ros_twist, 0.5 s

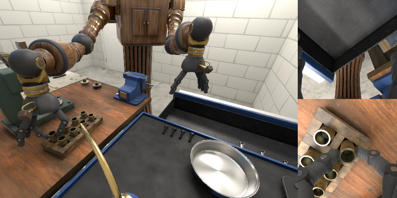R 712 -465 953, 15 0 -99, 2 -100 0, 21, tips 0 -20 144, 23 79 145, 0 19 146, -23 83 143. L 663 64 1042, 0 0 -100, 0 -100 0, 126, tips 0 76 145, 23 -74 147, 0 -74 147, -23 -74 147. Camera 1118 -248 1299, -82 25 -51, 27 96 3

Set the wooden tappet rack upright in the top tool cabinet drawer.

right_twist: {linear: {x: -0.042, y: 0.051, z: 0.086}, angular: {x: -0.02, y: -0.11, z: -0.48}}
right_gripper: {position: 0.036}
right_thumb: {thumb_x: 0.000, thumb_y: -0.014, thumb_z: 0.000}
right_index: {index_x: 0.000, index_y: 0.031, index_z: -0.018}
right_middle: {middle_x: 0.000, middle_y: 0.016, middle_z: 0.001}
right_ring: {ring_x: 0.000, ring_y: 0.031, ring_z: -0.023}
left_twist: {linear: {x: 0.000, y: 0.000, z: 0.000}, angular: {x: 0.00, y: 0.00, z: 0.00}}
left_gripper: {position: 0.126}
left_thumb: {thumb_x: 0.000, thumb_y: 0.000, thumb_z: 0.000}
left_index: {index_x: 0.000, index_y: 0.000, index_z: 0.000}
left_middle: {middle_x: 0.000, middle_y: 0.000, middle_z: 0.000}
left_ring: {ring_x: 0.000, ring_y: 0.000, ring_z: 0.000}
